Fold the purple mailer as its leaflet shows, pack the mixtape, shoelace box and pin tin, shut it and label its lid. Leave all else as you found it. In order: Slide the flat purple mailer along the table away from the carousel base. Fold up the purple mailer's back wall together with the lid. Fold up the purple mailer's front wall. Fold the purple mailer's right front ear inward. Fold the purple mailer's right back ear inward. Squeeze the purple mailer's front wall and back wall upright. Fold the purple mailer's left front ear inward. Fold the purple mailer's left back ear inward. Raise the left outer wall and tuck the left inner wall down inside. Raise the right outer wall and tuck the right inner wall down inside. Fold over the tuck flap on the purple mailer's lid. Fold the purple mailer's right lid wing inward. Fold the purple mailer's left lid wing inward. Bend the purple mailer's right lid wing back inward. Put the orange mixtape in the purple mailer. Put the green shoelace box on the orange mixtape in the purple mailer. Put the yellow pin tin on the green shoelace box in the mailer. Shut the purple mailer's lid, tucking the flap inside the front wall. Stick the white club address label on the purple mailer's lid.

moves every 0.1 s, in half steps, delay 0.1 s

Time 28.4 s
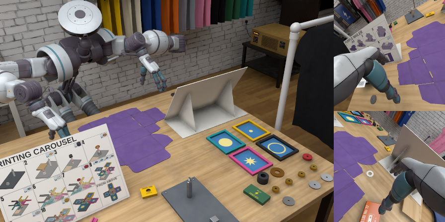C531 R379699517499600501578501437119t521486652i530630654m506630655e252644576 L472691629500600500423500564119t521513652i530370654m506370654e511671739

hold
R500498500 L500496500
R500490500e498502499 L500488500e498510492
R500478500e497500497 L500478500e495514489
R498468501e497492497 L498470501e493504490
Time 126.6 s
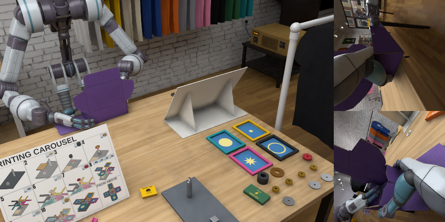C531 R383717609583500556555518419119t521479645i530644642m508649641e241714677 L431721628545562436583497555004t519453653i530429653m506428654e440712782

Rt501501500i498498500 L503512497502504501500t504481493i500510497m501506497
Ri499498500m496497500 L503502497503504503500t501494498i500503499m500502499
L501494498505502503500t500501500i500500499m499500500
Rt499500500 L501494498502502501500i500500499m500499500
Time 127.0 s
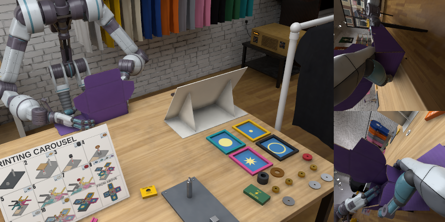C531 R383717608583501556555519419119t522479645i529644641m507649641e240714676 L431721628542567439584497554004t520453653i530428653m506428654e443711780

Rm497497500 L501496498502502501500t500501500i500500499
L502502499503500503500t500501500m500499500
Rt500501500m497498500 L501502498505500503500t500503500i500498500m500497500
Ri500499501 L501504496505500503500t500504500i500497501m500496500
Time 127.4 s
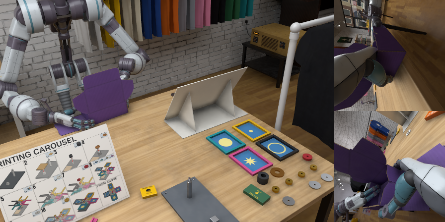C531 R383717608582500557555520419119t521479644i529645641m507649640e240714676 L431720628540570441584497554009t519455653i530426653m505426655e445709777

Rm498498500 L504504493505500503500t500503500
Ri501499501 L505504490506500505500t500502500m500499500
L509502487507500504500t501503500i500498500
L507504489
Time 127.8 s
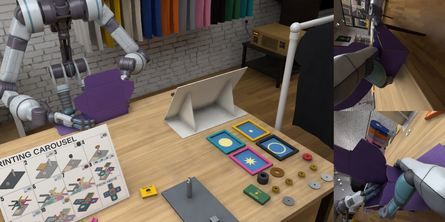C531 R383717608582500557556520419119t521479644i529645641m507649640e240714676 L432719626539573444584497554015t519458653i530423654m506422655e446708774

Rt500501500 Lt502502501i500499501
Lt501501500i500501501
Rm498499501
Rt501502501
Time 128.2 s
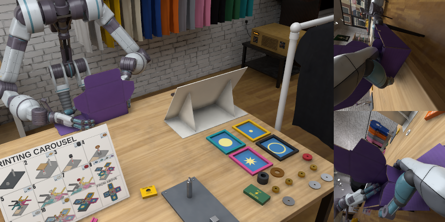C531 R383717608582500557555520419119t521479644i530645641m507649640e240714676 L432720626538574445584496554018t521461653i530422655m506423654e447708773

hold
L499506498
Ri500499501 L499508498
hold
Rt500503501
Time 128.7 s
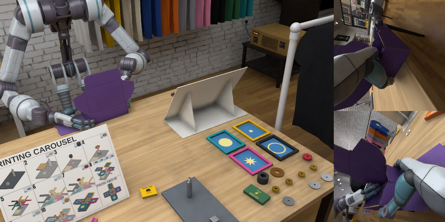C531 R383717608583500556555520419119t522479644i530645642m507650641e240714676 L432720626538574445584496554018t521461653i530423655m506423654e446708773

hold
Rm499499500
Lt501498500i500504500m500504500
Lt501496500i500505500m500505500
Li500505500m500505500
Rm498499500 L501504498t500497501i500501500m500505500
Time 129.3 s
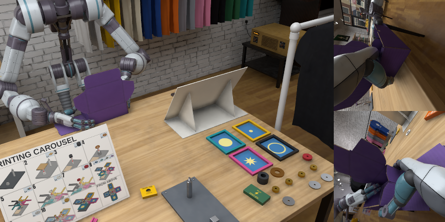C531 R383717608583500556555520419119t521480644i530645642m508650641e240714676 L432720626538574445584496554011t522458653i530426655m506427655e446708773

Rt500503501 Lt500497501m500500499
Ri500499500 Lt500496500m500499499
Lt500494500
L501506498501502502500t500498499i500502499
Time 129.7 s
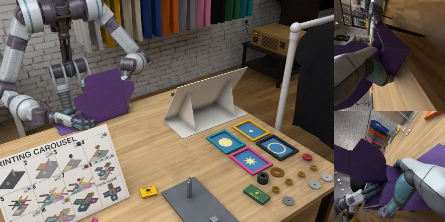C531 R383717608582500557555520419119t521480644i530645642m508650641e240714676 L432720626538574445584496554008t522455654i530426655m505426654e446708773

Rm498499500 L501508498496502499500t501491497i500508498m501504499
L500512500489500493500t502481492i500514495m501507497
L498516501485500490500t503474489i499518493m501509496
Rt500503501 L498516501485500490500t503475490m500508497
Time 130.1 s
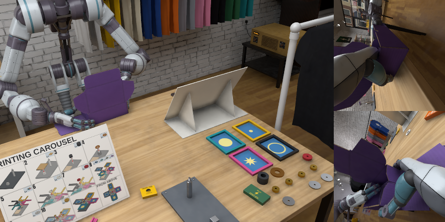C531 R383717609582500557555520419119t521480644i530645641m508650640e240714676 L432721625540569439585497553004t521453653i530429654m506428654e445709777

L498518501486500489500
L500520500489500491500
L500526500489500491500
Rt500503501 L502532499486500489500
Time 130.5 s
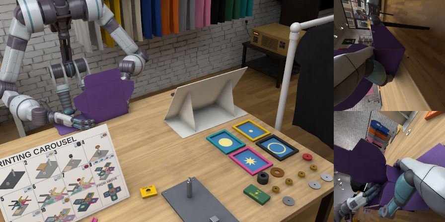C531 R383717609582500557556519419119t521480644i530645641m508650640e241714677 L432721626544562435584497554004t520453653i529429654m506429654e443710781

L501536498486502489500
L503538497486504489500
Rm496498501 L503540497484504488500
Ri499498501
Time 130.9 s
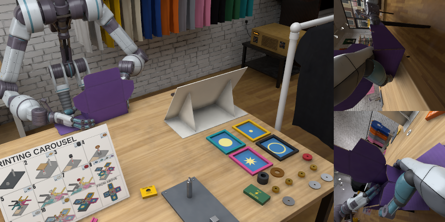C531 R383717609582500557556518419119t521481645i531645641m509650640e241714677 L432721626545561435584497555003t520453653i528429654m506429654e442711781

hold
hold
L503542497
Rm496497501 L503544497
L503546497481504487500
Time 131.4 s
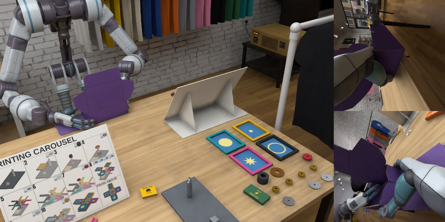C531 R383717609582500557556518419119t521481645i530646641m508650640e241714677 L432721626545562435583497555003t519453653i528429654m506429654e442711781

Ri498498501 L503548497
Rm496497501 L503550497479504485500
Rt499503501 L505552496
Ri499497501m495497501
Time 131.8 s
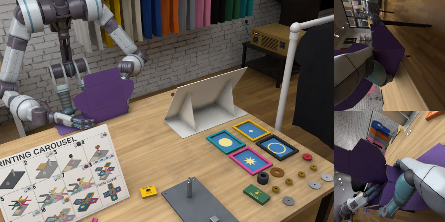C531 R383717609582500557556518419119t521481645i530646641m508650640e242715677 L432721626545561434583498556003t520453653i528430654m506429654e441711781

L505554496
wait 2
L505544496490506488500t504479493i501512496m501505498e486506529
L505532496496506493500t504483494i501509497m500503498
L505520494497504497500t504485495i501508497
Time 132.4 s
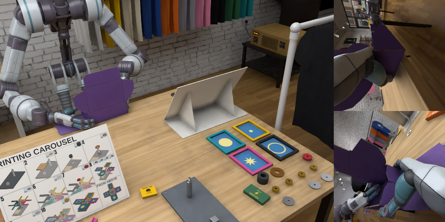C531 R383717609582500557556519419119t521481645i529645641m507650640e241714677 L432721626544563436584497555004t519454653i529430654m506429654e442711780

Rm497497501 L503510497498504499500t504487496i500507498m500502499
Rm497497501 L503508497t503488496i500506498
Ri500497501 Lt503490497i500506498m500502499
L502512499493502496500i500506498
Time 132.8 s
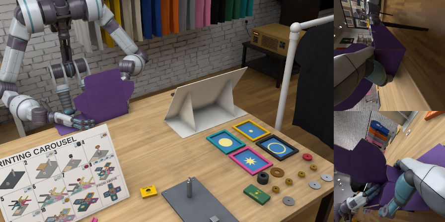C531 R383717609583500556555520419119t521481645i529645641m507650641e240714677 L432721626543565437584496554005t520454653i530429654m506428654e443711779

Ri501498501 L502518499490502495500t502491497i500505498m500502499
Rt500502501m498497501 L502524499489502493500t501491497
L502528499489502493500m500501500
Rt501502501 L504534499487502491500t502491498
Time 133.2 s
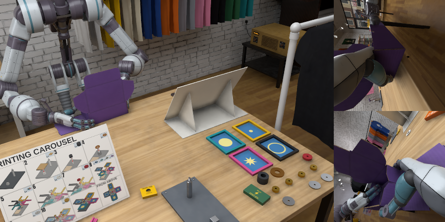C531 R383717609583499556556519419119t520481645i530645641m507650641e241714677 L432721626545562435584497554005t521454653i530429654m506428654e442711781

Rt502502500 L504538499485502490500i500504499
L504540499
hold
Rt502502501m497498501 L505540496
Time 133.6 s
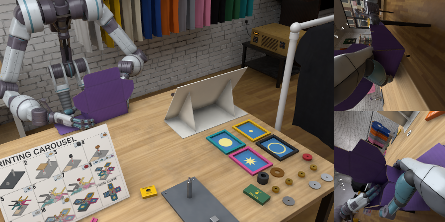C531 R383717609582499557556518419119t521480644i530645642m508650641e241714677 L432721626546561435583497556005t520454653i530429654m505428654e440712781

hold
Rt501503501
Rm497498500
hold
R504518499510498491500t501503501 L505542496482506489500
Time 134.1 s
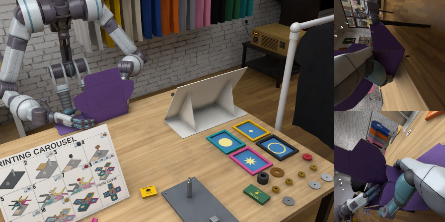C531 R383717609582500557556519419119t521481644i530645641m508650640e241714677 L432721626546561436583497556005t520454653i530429654m505428654e440712781

R503522497512498490500i500499501 L505544496481506487500
R505524496512498492500 L506546498481506487500
R505526496t501503501m496497501 L505550496479506485500
Ri499498500 L506552498479506485500
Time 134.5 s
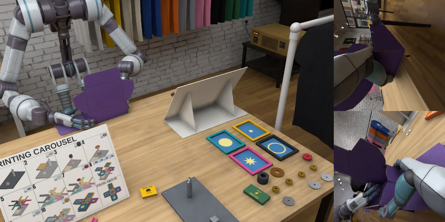C531 R383717609582500557556519419119t522480644i531645642m510650640e241714677 L431721626546560434583497556006t521455654i530429654m505428654e440712781

R505526496514498492500m494498501 L506556498478506483500
Rt500504501i498498500m493498501
Lt500490497
Rm492498501
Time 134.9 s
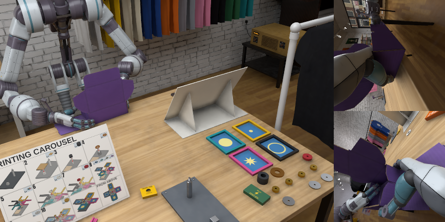C531 R383717609582501557555519419119t522481644i530645641m510650641e241714677 L431720625546558433583499556006t522456654i530430654m505429654e440712782

hold
Ri499499501
Rt499505502m492498500
Rm491497500 Lt500487496i499505498m501501499
L506556500487506485500t501479493i499510497m501504498
L506552500t502472489i499514494m501506497
L506546500487506485500t503472489
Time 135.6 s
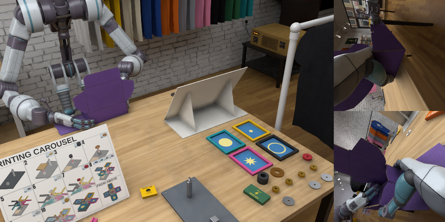C531 R383717609583501556555519419119t522481644i529646641m508649640e241714677 L431720625546559434583498556004t522455654i529431654m506430653e440712782

Rt498505502 L506542500488506487500t503471488i500514494m500506497
R503524497 L506536500t503472489
R503524497t498505501m492498500 L504530501485506490500
Ri500498501 L504526499485506492500
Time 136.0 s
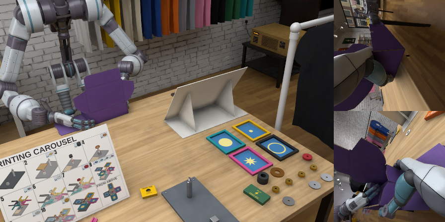C531 R383717609583501556555520419119t521481645i529645641m508649640e241714676 L432721625546561435583496556003t522454653i530430654m506430653e441712781

Rt499505501 L504522499487506491500
L504518499488506493500
L504516499488504495500e495502526
Rm492499500 L504514501e493502525
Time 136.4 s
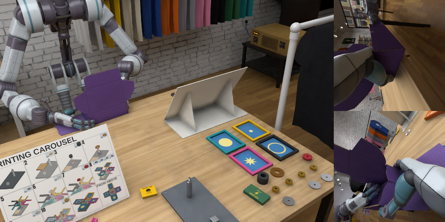C531 R383717609583501556555520419119t521481644i529645641m508649641e240714676 L432721625546561435583496556003t522454653i530430654m506430653e441712780

Le497500524
Ri501498500
hold
hold
Ri501499501 L504512499495506497500t501486496i500508498m500503499
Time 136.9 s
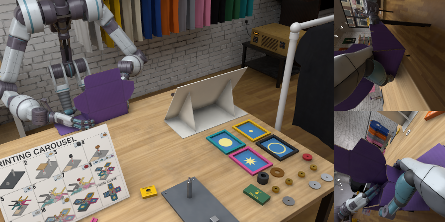C531 R383717609583500556555520419119t521481644i530645641m507649641e240714676 L432720626546560435583496556003t522454653i530430654m506430653e440712781

L504510499498506499500t499500500i500501500m500501500
Rt500504501 L502506499498504501500t500501500i500499500m500499500
Ri500499501m493500500 L502504499501504502500
L504504499503504503500t500500499i500499499m500499499
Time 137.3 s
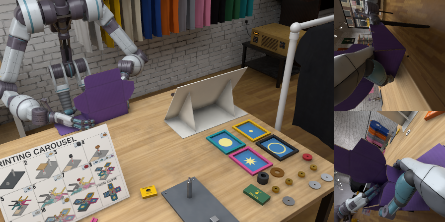C531 R384717608583501556555520419119t521481644i531645642m507649641e240714676 L432720626545563436584496555008t522456654i530428654m506428654e442711780

L503502497503502503500t500500499m500499499
Rt499503501 Lt500505500i500496500m500495500
Ri499499500m493500499 Lt500508500i500493500m500492501
Lt499506500i500493500
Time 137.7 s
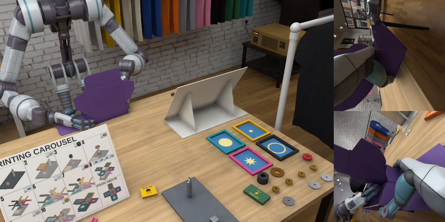C531 R384717608583500556555520419119t521481644i530645642m507649641e240714676 L432720626543564436584497554016t522460653i530423654m506423654e443710779

L499506498i500497500m500497501
Lm500501500
Rt500502500 L501506498502500501500
Lm500501500
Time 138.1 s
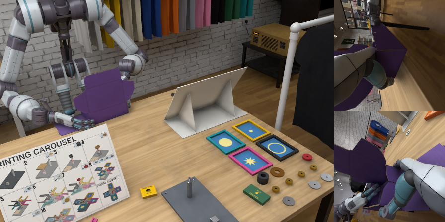C531 R384717608583500556555520419119t521481644i530645642m507649641e240714676 L432720626543564437584497554022t521463653i530420654m506421654e443710779

Rm494501499
hold
L501506496
hold
Rt499501500 L502506493
hold
Ri499500500
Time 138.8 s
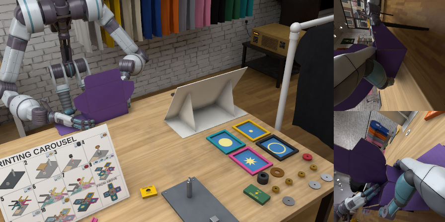C531 R384717609583501556555520419119t521481643i530645641m507649641e240714676 L432720626543564437584497554022t521463653i530420654m506421654e443710779

hold
hold
L499492502513500509500t500504500i500497500m500496500
L496478507526500517500t500503500i500498500m500497500
L494468508533500521500t500506500i500495500m500495500e528478448
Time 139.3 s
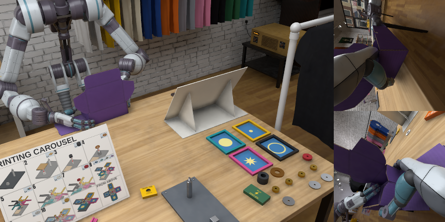C531 R384717609583501556555520419119t521481643i530645641m508650640e240714676 L431718627539572443584497554027t521465653i530418654m506418654e446708775

Rm494501499 L493466511533500521500m500496500e527478442
Rt500501500 L491460511533500521500e526476440
Rt500501500 L488460510535500521500
Rt499500500i499499501 L485460505536498516500
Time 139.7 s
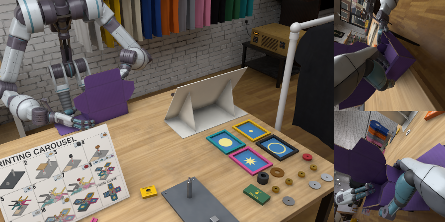C531 R384717609583501556555520419119t521481643i529646641m508650640e240714676 L428710631527588462585497553034t521469653i530415654m506414654e452704763

Rt499500500 L480464502538494510500
Rt500501500i500499501 L472470498540492503500
Rt500501500 L471478492539494497500
Ri500498500 L469494486538494493500
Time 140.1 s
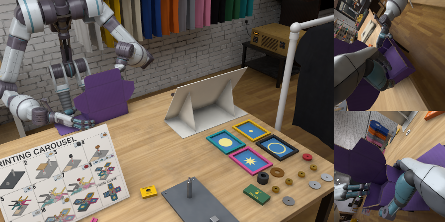C531 R384717609583501556555520419119t521481643i529646642m508650640e240714676 L423703633526596488583484554034t521469653i530415654m506414654e454697746

Ri500498500 L470506482533494490500
L481508487521496494500
Rm493501499 L496504493
hold
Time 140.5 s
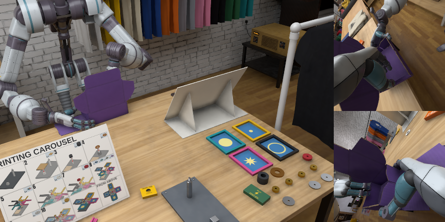C531 R384718609583501556555520419119t521481643i530645641m508649640e240714676 L419704632531595504580472553035t521469653i530415654m506414654e453694735

hold
hold
Ri500499501
Rt500501501m492502499
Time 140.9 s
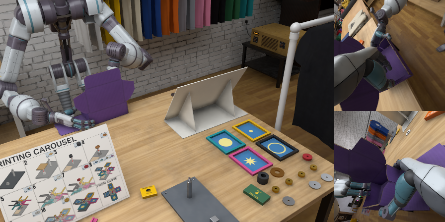C531 R384718609583501556555520419119t521481643i530645641m508650640e240714676 L419704632531595504580472553035t521469653i530415654m506414654e453694735

L503502495
hold
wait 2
Ri501499500 L501510498
L504516499
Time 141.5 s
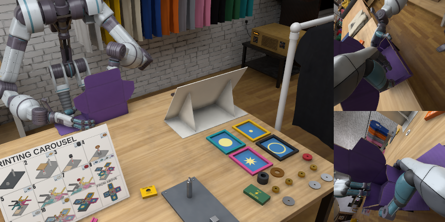C531 R384718609583501556555520419119t521481644i530645642m508650640e240714676 L419703632531595504580472553035t521469653i530415654m506414654e453695735

L504518499
L503516497
Ri500499501 L503516495
Rm492501499 L503516495
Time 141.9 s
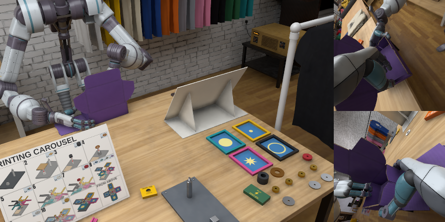C531 R384718609583501556555520419119t521480643i530645641m508650640e240714676 L419706632531595504580472553035t521469653i530415654m506414654e453695736

Rt500501500 L501518496
L503520495
L503520495
L505520494
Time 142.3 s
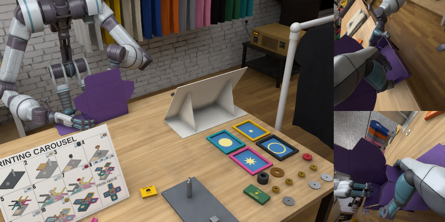C531 R384717609583501556555520419119t521481643i530646642m508650640e241714676 L419707632532595504580471553037t520472653i530415654m506414654e452695736

Ri499498501 Lt502497501
hold
Lt503496501
hold
Rm492500500 Lt503495500
Ri499498500 L505526494
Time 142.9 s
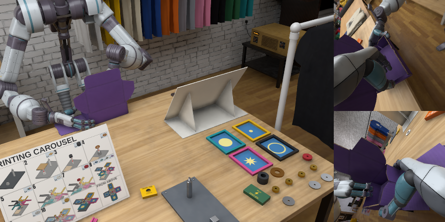C531 R384717609583501556555520419119t521481643i530645642m508650640e241714676 L419707632532595504580471553037t521472654i530415654m506414654e452695736

L503530495t503495500
L503534495t503494500
Rt500500499i500498501 L505538494
L505540494t504492500
Rm493499500 L505542496t504491500
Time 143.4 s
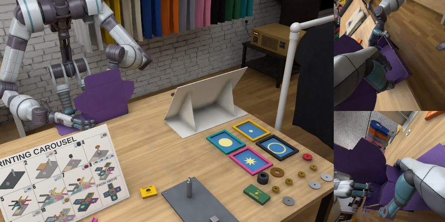C531 R384717609583501556555519419119t521481643i530645641m507651640e241714676 L418707632533594504579470553039t520473653i530415654m506414654e452695736

L507542496t505489500
Rt500499500 L507542496
Lt506487499
Rt500500501 Lt507486499
